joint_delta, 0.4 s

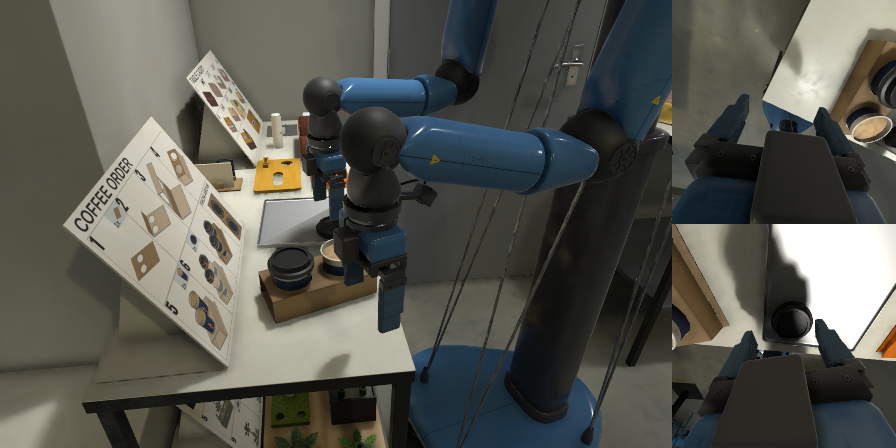R joints -9 1 99 0 -99 6, 436 -158 938, 0 1 -100, 6 -100 -1, 84. L joints -2 9 96 0 -105 6, 492 198 982, 0 0 -100, 7 -100 0, 94. Torso joints 845. Base. Camera 681 632 1381, -27 -82 -51, -94 33 -3

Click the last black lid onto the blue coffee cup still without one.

R523479510497510476500 L499500501500500501500 B500500500
